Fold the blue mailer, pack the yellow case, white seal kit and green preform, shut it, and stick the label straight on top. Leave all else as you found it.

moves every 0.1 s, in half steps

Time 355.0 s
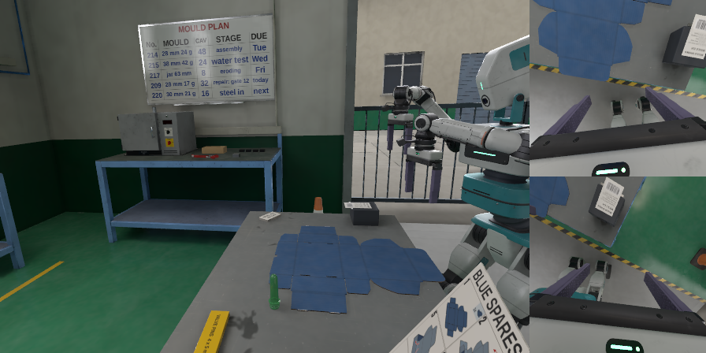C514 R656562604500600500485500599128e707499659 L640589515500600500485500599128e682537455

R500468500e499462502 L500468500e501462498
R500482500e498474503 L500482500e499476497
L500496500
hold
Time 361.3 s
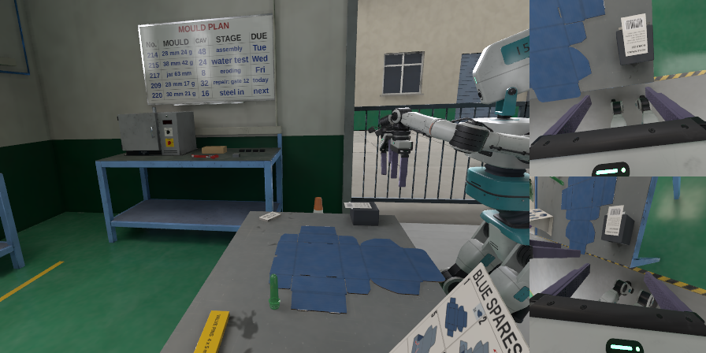C514 R649584613481581444511558580128e728540686 L636586556500600500520500598128e654532485

B498500429
L499500502 B498500426
B498500423
B498501420
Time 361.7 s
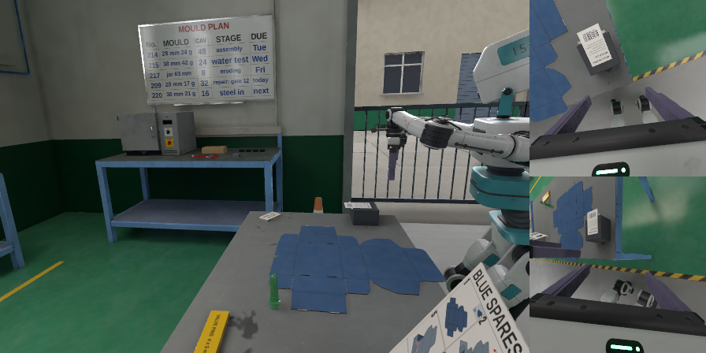C514 R667584635469581449529559576128e759540688 L641586582500600500541500591128e643532509

B498501418
B498500417
B498500416
B498500415
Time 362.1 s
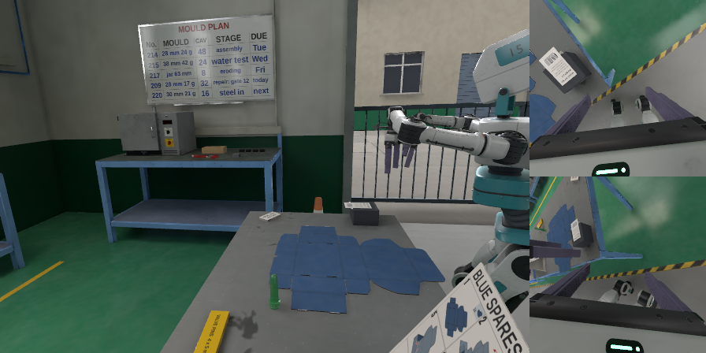C514 R691584654458581459547559566128e794540682 L653586610500600500563500578128e636532538

B498500415
B498500415
B498500416
B498500417
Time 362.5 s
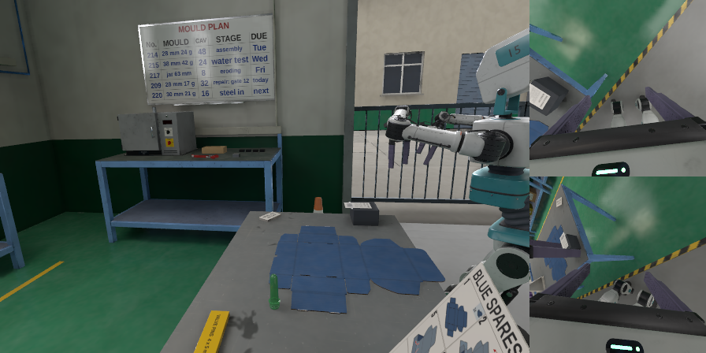C514 R721584666448581471562559552128e828540667 L672586633500600500581500559128e638532568

B498501419
B498501421
B498500423
B498500425
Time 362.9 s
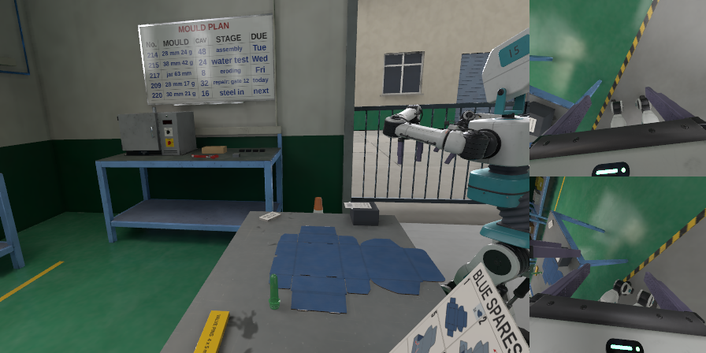C514 R750584670443581484573559535128e854540645 L695586650500600500593500538128e646532595

B499500428
B499500432
B498500437
B498500441
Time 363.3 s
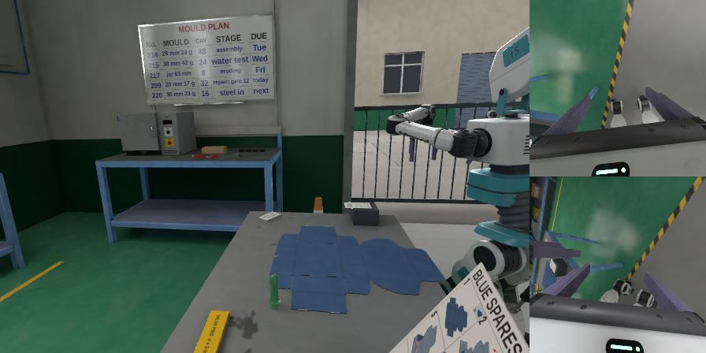C514 R775585668441581497579559519128e872540622 L718586660500600500598500518128e658532617

B499500445
L498500499 B499500449
B499500454
R498500499 B499500460
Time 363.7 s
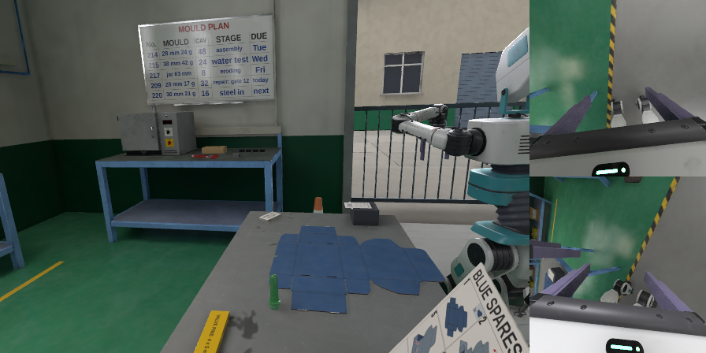C514 R794584663441581506581559507128e882540603 L736586664500600500600500502128e670532631

B499500466
B499500471
R499500502 B499500477
B500500483
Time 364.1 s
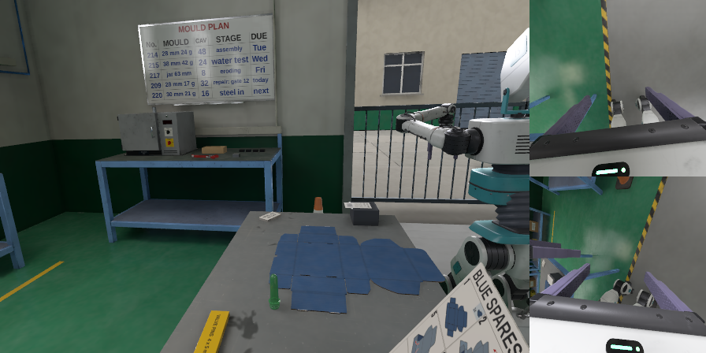C514 R804584659442581511581559500128e887540591 L746585665500600500600500493128e678532638

R497500501 L497500501 B500500489
hold
B502500501
B506500505
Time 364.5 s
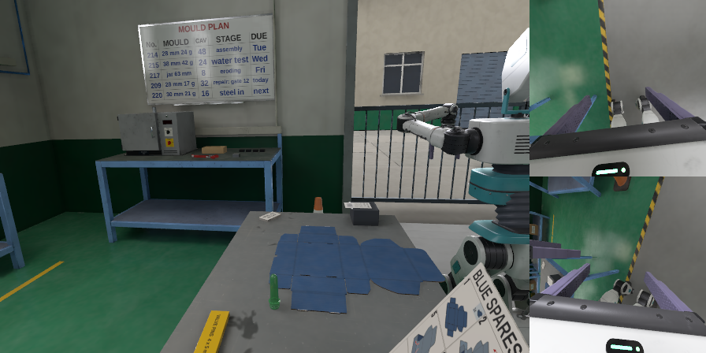C514 R806584658442581512581558498128e887540589 L748585665500600500600500491128e679532639

B510500509
B515500513
B520501518
B524501522
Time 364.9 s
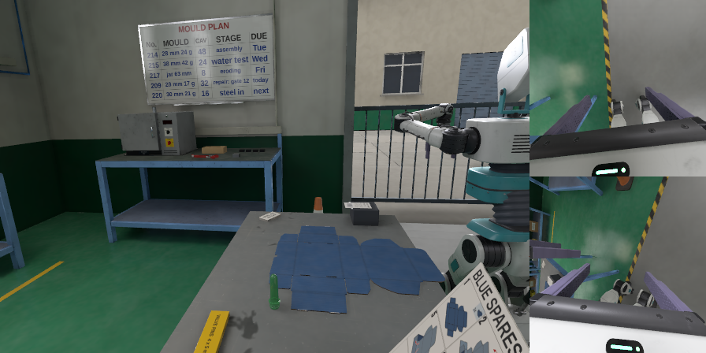C514 R802584666442581510581558501128e886540600 L744585671500600500600500495128e676532642

B528501525
B533500529
R499500502 B537501533
L499502502 B541501537
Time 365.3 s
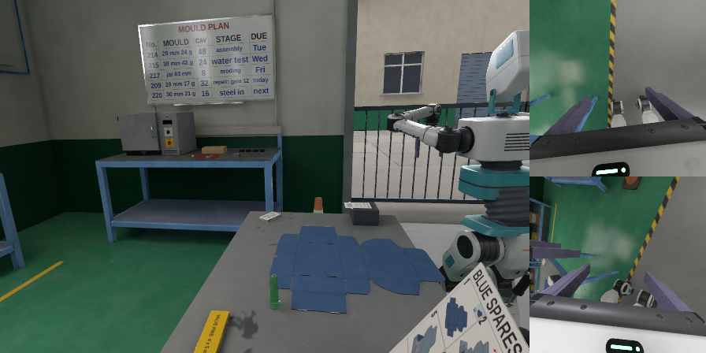C514 R792584684441581505581558508128e881540625 L734585684500600500600500504128e669532649

B545502540
B549502544
B552502547
L497500501 B555502550
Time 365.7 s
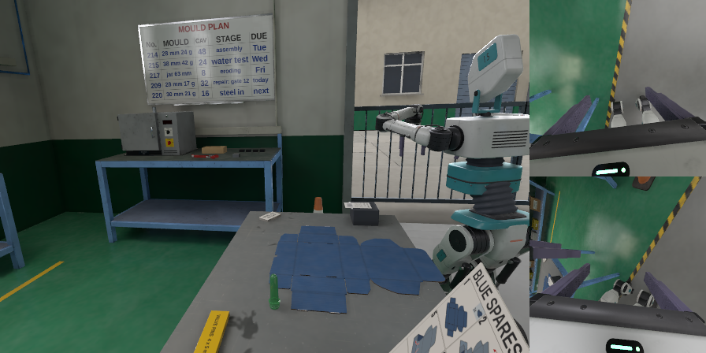C514 R774584709441581497579558519128e871540662 L717585701500600500599500517128e656532658

B558503552
B561503555
B564504557
B566504559
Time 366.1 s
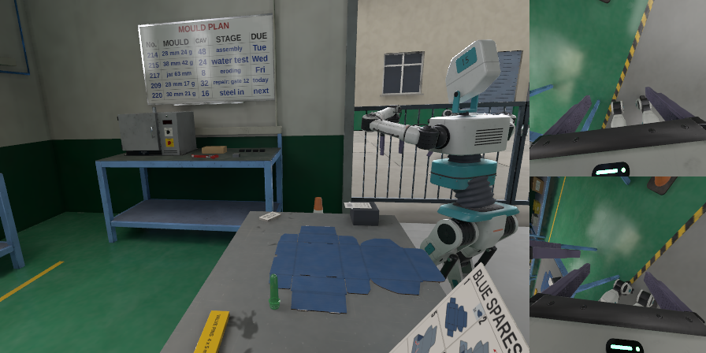C514 R747584736442581487575558532128e850540706 L692585718500600500594500533128e640532666

B568504561
B570504563
B572504564
B573504565
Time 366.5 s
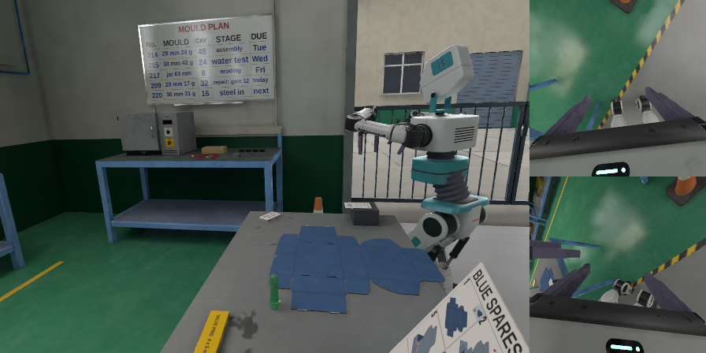C514 R712584761446581476567558545128e818540752 L660585734500600500586500550128e619532672

R498500499 B573504566
B574505567
B575505567
B575505567
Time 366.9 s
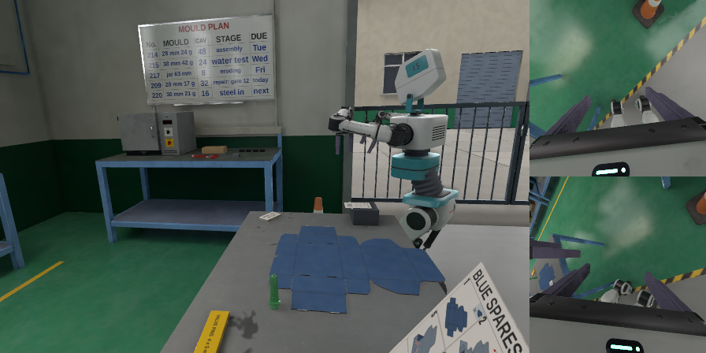C514 R669584780452581466557558558128e775540792 L624585743500600500574500567128e596532674

B574504567
B574504567
B573504566
B572505564
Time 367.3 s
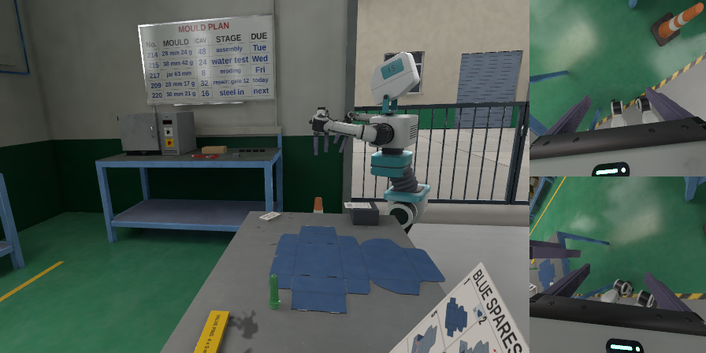C514 R623584790460581457544558568128e724540824 L587585744500600500559500581128e573532672

B570505563
B569504562
B567503561
B565503558
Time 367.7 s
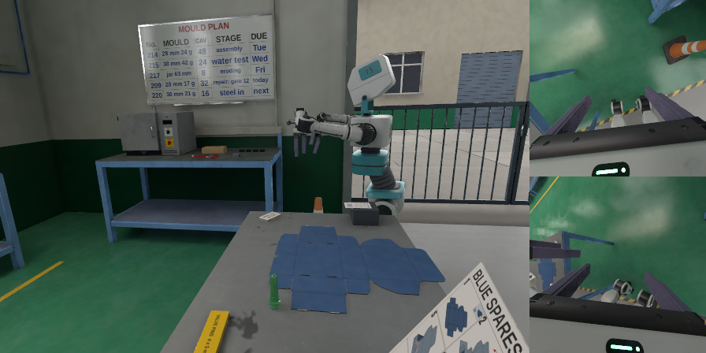C514 R579584791469581450530558575128e673540843 L552585739500600500543500590128e553532665

B562503556
B560503554
B557503551
B554502548
